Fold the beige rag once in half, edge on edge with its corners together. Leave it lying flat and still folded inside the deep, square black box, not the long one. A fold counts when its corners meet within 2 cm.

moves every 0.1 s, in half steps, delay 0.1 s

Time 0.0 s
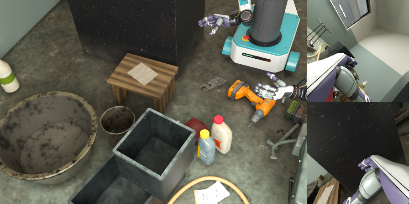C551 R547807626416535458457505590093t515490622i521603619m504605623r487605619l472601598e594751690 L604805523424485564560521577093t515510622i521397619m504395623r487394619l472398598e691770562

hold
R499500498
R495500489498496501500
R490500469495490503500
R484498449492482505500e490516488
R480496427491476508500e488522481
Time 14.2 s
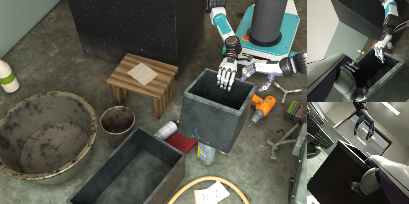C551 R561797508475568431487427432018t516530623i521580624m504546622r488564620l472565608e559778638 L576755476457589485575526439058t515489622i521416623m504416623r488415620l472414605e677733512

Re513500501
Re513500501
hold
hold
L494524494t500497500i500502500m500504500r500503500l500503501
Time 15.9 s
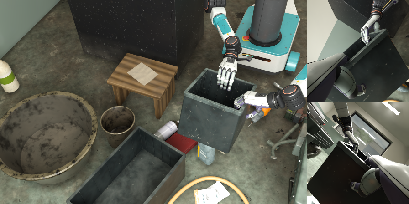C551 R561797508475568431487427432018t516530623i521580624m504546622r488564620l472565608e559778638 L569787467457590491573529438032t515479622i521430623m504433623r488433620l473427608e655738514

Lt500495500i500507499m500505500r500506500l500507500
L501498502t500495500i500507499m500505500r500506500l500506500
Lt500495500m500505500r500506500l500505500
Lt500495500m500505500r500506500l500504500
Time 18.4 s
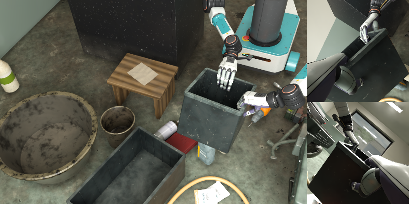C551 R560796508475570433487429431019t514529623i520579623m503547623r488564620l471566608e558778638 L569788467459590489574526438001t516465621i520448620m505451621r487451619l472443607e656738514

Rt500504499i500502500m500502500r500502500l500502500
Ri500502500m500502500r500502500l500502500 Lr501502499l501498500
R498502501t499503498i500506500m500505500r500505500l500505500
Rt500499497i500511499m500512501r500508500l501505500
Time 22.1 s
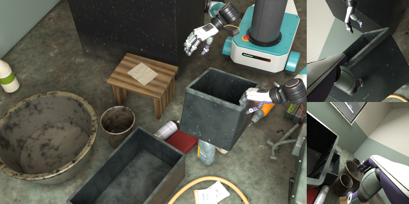C551 R526773541461590478421456457072t515505622i521592622m504590623r488590620l472591604e558778636 L572783467458589484575525438001t515467622i518450619m504451621r487450619l472436608e663739515

R435540529505534490500i500499500e489498490 L507478500502498511500
R436542530504534491500e478496490 L504484502502498511500
R436544530501536490500e482498490
R438544532501536490500e494500487 Lt502458474i502512495m501514491
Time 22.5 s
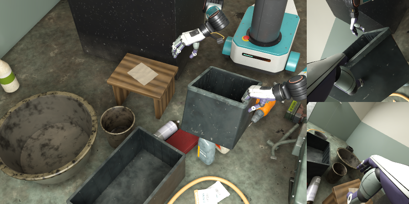C551 R512783548465593491409464478071t515505622i521590622m504590623r488590620l472591604e556778635 L573780467456588481575525439001t515467622i518450619m504451621r487450619l472436608e666739515

R441546534501536490500e500500486 L501488502506500510500
R442548536500536493500 L501488502506500513500
R444550535499536494500e496500486
R447550536499536494500e485498488 L502490503
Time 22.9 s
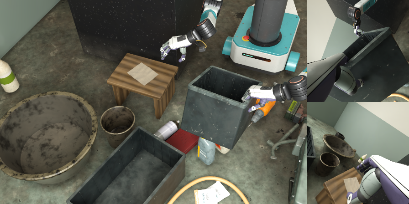C551 R499794555471596501404471504071t515505622i521590622m504590623r488590620l472591604e555778632 L573780467455587482575526439001t515467622i518450619m505451621r487450619l472436608e666740515

R448552537499536494500e476494489
R452552537497536492500e483496487
R455552538496536493500 L502490503506500510500
R457552537496536493500
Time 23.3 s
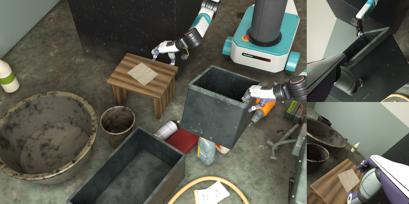C551 R488806563477597507408476531071t515505622i521590622m504590623r488590620l472591604e552777629 L573780467454587482575527439001t515467622i518450619m505451621r487450619l472436608e667740515

R460550534497536495500
R465544531499532494500 L501488502
R474534526499526494500
R485520517498516497500
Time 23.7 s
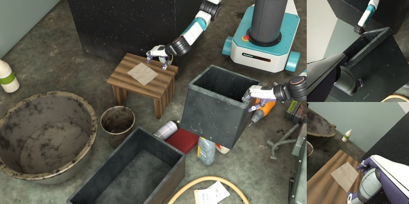C551 R479817571484598510418482554071t515505622i521590622m504590623r488590620l472591604e551776623 L573780467454587483575528440001t515467622i518450619m505451621r487450619l472436608e666740515

R493506507500506500500 L501490502504500510500t501458475i502513495m501514490l502503500
hold
Li501512495l501504499
Li500509496l501506499
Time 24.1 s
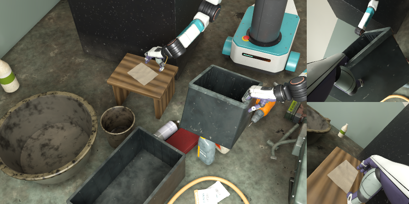C551 R477820573487599511422483560071t515505622i521590622m504590623r488590620l472591604e550776621 L573780467454587483575528440002t515467622i520450620m504451621r487450619l473436608e666740515

Lt502457474m502513491l501504499
hold
R501494502 L501490502i499507497r501504498l500501500
hold
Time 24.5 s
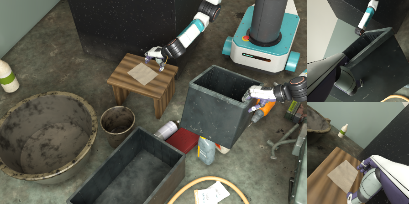C551 R477820573486599511422483560071t515505622i521590622m504590623r488590620l472591604e550776621 L573780467454587483575528440002t514468622i522450620m504451621r487450619l474438607e666740515

hold
hold
hold
Rt500499501i499502500m500496500r500499500
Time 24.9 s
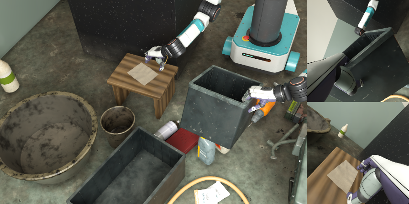C551 R477820573486599511422483560071t515505622i521590622m504590623r488590620l472591604e550776621 L573780466454587483575528440002t514468622i520450620m504451621r487450619l473436607e666740515

Rt500494501i497506499m500480496r500485498l500495502
Rt500489500i496510497m501464487r501461488l502475502
Rt501488500i496510497m502458474r502451472l507452489
Rt500491499m502470475r503460463l508453473
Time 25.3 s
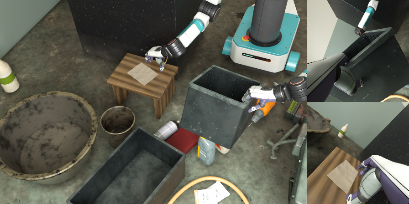C551 R477820573486599511422483560069t514499623i518596621m504569618r488572617l473582606e550776621 L573780466454587483575528440002t514468622i520450620m504451621r487450619l473436607e666740515

Rr502480471l504469470
Rm501494492r501493485l503490480
Rm500496493r501499495l502497492
R500500500499502498500t500503500i499499500m500497494r501499498l502499493
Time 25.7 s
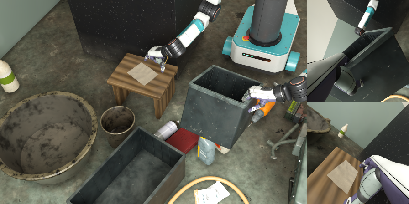C551 R477820573486599511422483560066t515490622i516603619m506539593r491532580l480534577e550776621 L573780466454587483575528440002t514468622i520450620m504451621r487450619l473436607e666740515

R495510496495504496500t500506500i499495501l502499495 Lt504457474i500508497m502514491r500503499l500503500
R490524492489508490500t501509500i500493502
R485536491486510485500t500510500i500492502m500500499
R484544489484512482500t500505500e472488482
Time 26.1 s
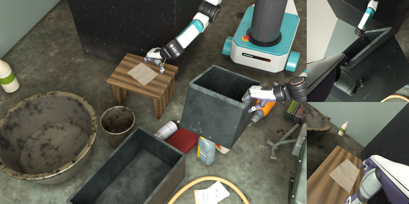C551 R476823572491599507423488563056t515496622i515598620m506536587r492531578l481533571e550776619 L573780466454587483575528440002t515468622i521450620m504451621r487450619l473436608e666740515

R485550491484514482500t500505500i500494501e464486487 Li499507497r501504498l500504499
R486552492486512485500t500505500i500501500e472488485
R492542495490508492500t500504500i500497501
R497530499495502496500t500501500i500498501
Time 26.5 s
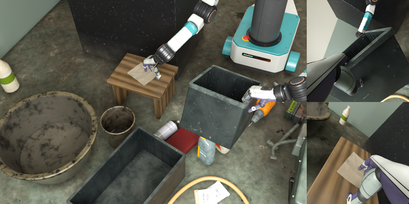C551 R473834569504600497429505571045t515504622i515592621m506536587r492531578l481533571e543773615 L573780467454587483575528440002t515468622i521450620m504451621r487450619l473438607e666740515

R500520500
R500514500
R503510501
R503508501
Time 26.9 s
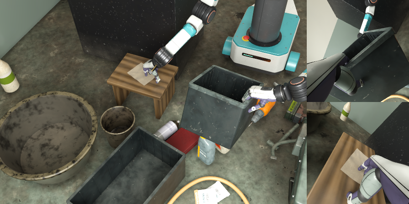C551 R473839569505600495430507571043t515505622i515590622m506536587r492531578l481533571e543773613 L573780466454587483575528440002t515468622i521450620m504451621r487450619l473438607e666740515

R503508501 L501492502
hold
R504508502499500498500
hold
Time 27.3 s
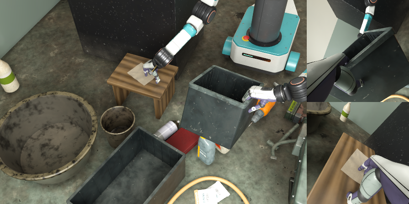C551 R472840569504600495430506571043t515505622i515590622m506536587r492531578l481533571e543772613 L573780466453587483575528440002t515468622i521450620m504451621r487450619l473438607e666740515

hold
R513506501499496498500
R525502498498492497500i501500500 Lm502515489l501502500
R540502496498488497500e516510530
R552502493499484498500e514510541
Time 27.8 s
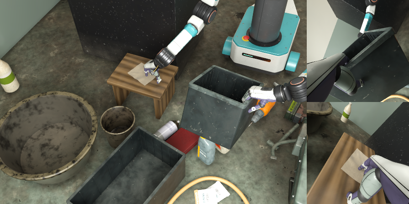C551 R475840568504600495428506569044t515505622i515592622m506536587r492531578l481533571e544773614 L573780466453587483575528440002t515468622i521450620m504451621r487450619l473437607e666740515

R562502494499480498500i500497501e524512542
R568502492499476498500e533514541
R572502490499476498500i500496501e520508544
R570502491499478498500e513506544
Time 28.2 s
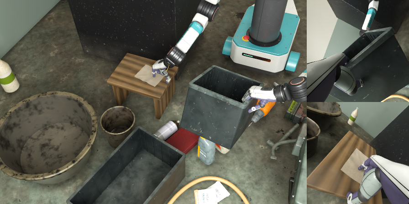C551 R487840567505600496419506558044t515505622i516591622m506536587r492531578l481533571e549776623 L573780466453587483575528440002t515468622i521450620m504451621r487450619l473437607e666740515

R562502494500480496500e516506533
R552502496500484496500e518504524
R540502496499488498500i500497500
R529502498500490500500
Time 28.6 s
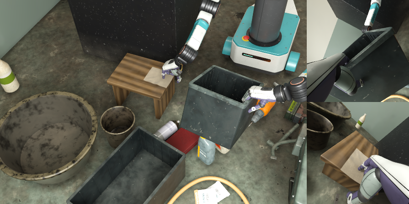C551 R499840565506600497412506546044t515505622i516590622m506536587r492531578l481533571e552777630 L573780466454587483575528440002t515468622i521450620m504451621r487450619l473437607e666740515

R516494499503494505500
R509486499505498508500i500497501
R503486498503500508500i499500500 Lt505456473
Ri500502500
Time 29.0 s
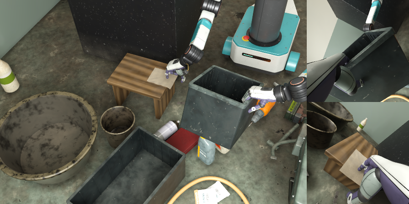C551 R503839565502600500409502542042t515505622i515588622m506536587r492531578l481533571e554777632 L573780466454587483575528440002t515468622i521450620m504451621r487450619l473437607e666740515

hold
R501498502i500501500
hold
hold
R502500499504500510500t500503500i500497500
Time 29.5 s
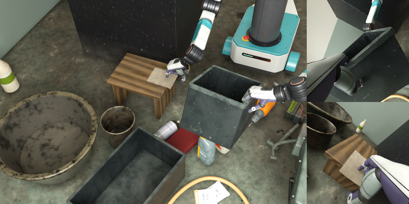C551 R503838565500600500409500542043t515505622i515590622m506536587r492531578l481533571e554777631 L573780466454587483575528440002t515468622i521450620m504451621r487450619l473437607e666740515

R504504500510500520500t500506500i500493501
R506506499514500526500t500509500i500490501e495500484
R503508498514500529500t500509500i500490500e484496482
R500508500513500532500t500507500i500496500e491498475
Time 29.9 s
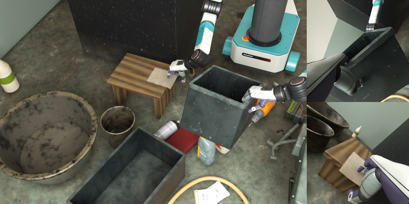C551 R503839565485599508411483541032t515512622i515581623m506536587r492531578l481533571e555777629 L573780466454587483575528440002t515468622i521450620m504451621r487450619l473437607e666740515

R502508499513500532500t500505500i500498500e504500469
R502510499515500531500t500504500i500497500e508500464
R502510499516500533500t501503499i501487499m500499499r500500498l501500499
R500510500516500533500t500496500i499500500m500500501r499500500l501500500
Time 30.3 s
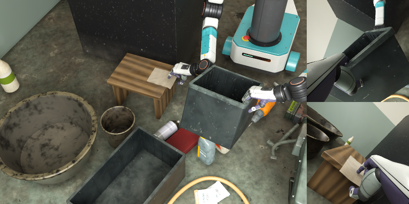C551 R502842565462591518418458538022t515519622i516576623m506536587r492531578l481533571e554777623 L573780466454587483575528440002t515468622i521450620m504451621r487450619l473437607e666740515

R498510501514500529500t499498500i499502500m500500501
R498506501510500524500t499500500i500501500m500501500
R498504501508500521500t501518496i502481497m500499497r500499497l501499498
R488502507507500515500t500501500i500501500m500500499r500500499l501500500
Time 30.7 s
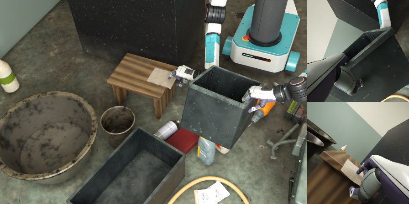C551 R501843565444579526428439533021t515519622i515572623m506536587r491531578l481532571e557776613 L573780466454587483575528440002t515468622i521450620m504451621r487450619l473437607e666740515

R479502511504500510500t500498501
R480498513i499511501r500501501
R484490508i500504500m500500501
R490484506i500501500 L502488503
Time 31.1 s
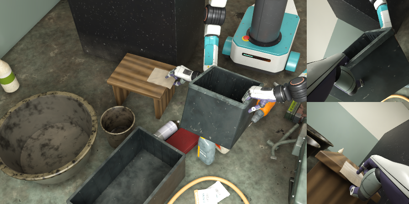C551 R497843567440575528432433532021t515520622i515575623m506536586r491531578l482532570e556775610 L573780466454587483575528440002t515468622i521450620m504451621r487450619l473437607e666740516

R495480503
R499478503
R500478500
R502480499
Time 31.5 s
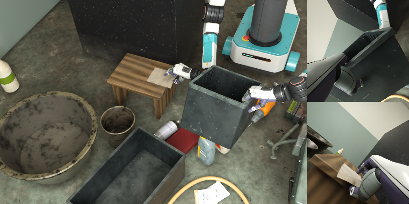C551 R496840568440575528432434532021t515520622i515575623m506536587r491532578l482532570e554776614 L573780466453587483575528440002t515468622i521450620m504451621r487450619l473437607e666740516

R503484501
R501490502
hold
hold
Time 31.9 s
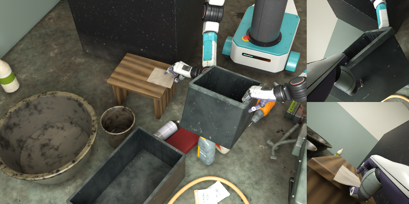C551 R497837568440575528432434532021t515520622i515575623m506536587r491532578l482532570e554776616 L573780466454587483575528440002t515468622i521450620m504451621r487450619l473437607e666740516

hold
Rt502515500i506492500
Rt504528496i505483498
Rt503526496i504483498
Rt504530491i501484496
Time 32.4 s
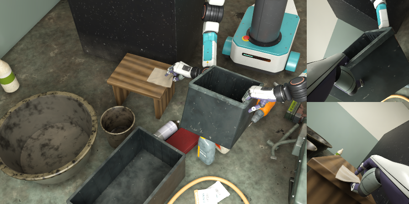C551 R497837568440575528432434532000t517536621i520563622m506536587r491532578l482532570e554776616 L573780466454587483575528440002t515468622i521450620m504451621r487450619l473437607e666740516

Rt502512496i500486496
Rt501506498
Rt500504498
Rt500504498
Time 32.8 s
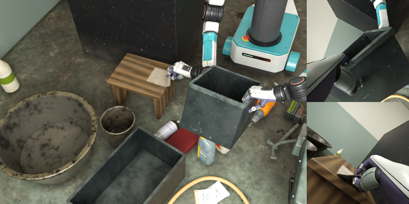C551 R497837568440575528432434532000t519544620i522558622m506537587r491532578l482532570e554776616 L573780466454587483575528440002t515468622i521450620m504451621r487450619l473437607e666740516

hold
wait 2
R494488501496500493500
R489478505493500485500 Lt505456472r501505498
R480474510489500479500
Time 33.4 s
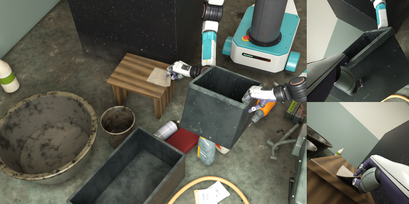C551 R496836568442577527430437533000t518543621i522556621m506536587r491532578l482532570e553776618 L573780466454587483575528440002t515468622i521450620m504451621r487450619l473437607e666740516

R474474514490500476500
R467478516490500476500
R466484517489500479500e471492537
R464492518489500479500e471492532
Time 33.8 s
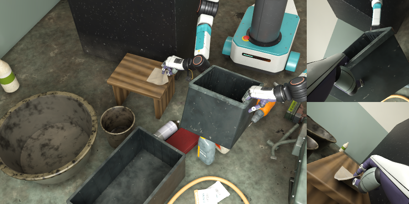C551 R490832570457588520420453537000t518543621i522556621m506536587r491532578l482532570e549776627 L573780466453587483575528440002t515468622i521450620m504451621r487450619l473437607e666740516

R462498519489500479500
R464506518490500480500
R466510517491500482500
R469516515492500484500
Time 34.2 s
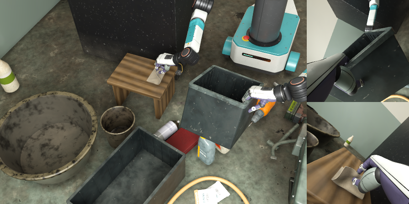C551 R483833574472595513414469540000t518543621i522556621m506536587r491532578l482532570e543774633 L573780467454587483575528440002t515468622i521450620m504451621r487450619l473437607e666740515

R472520515492500484500
R479520511493500488500
R486516509496500493500
R493508504498500497500
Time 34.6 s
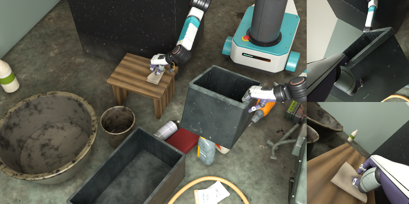C551 R478838576482598508411480542000t518543621i522556621m506536587r491532578l482532570e541773635 L573780466454587483575528440002t515468622i521450620m504451621r487450619l473437607e666740515

hold
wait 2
Ri500509501 Lr502506497
Ri499512502
Ri499519503
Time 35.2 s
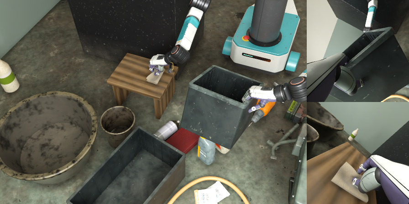C551 R477838577483598508411481542000t518543620i522558621m506536587r491532578l482532570e540773635 L573780466454587483575528440002t515468622i521450620m504451621r487450619l473437607e666740515

Ri499519501
Ri500519500
Ri500515499
Ri501514498
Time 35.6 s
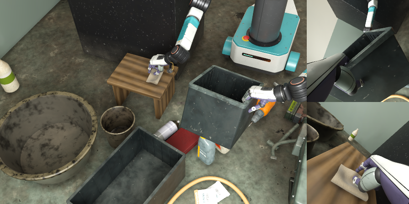C551 R477838577483598508411481542000t519547619i521581624m506537587r491532578l482532570e540773635 L573780466454587483575528440002t515468622i521450620m504451620r488450619l473437607e666740515

Ri500511498
hold
hold
hold
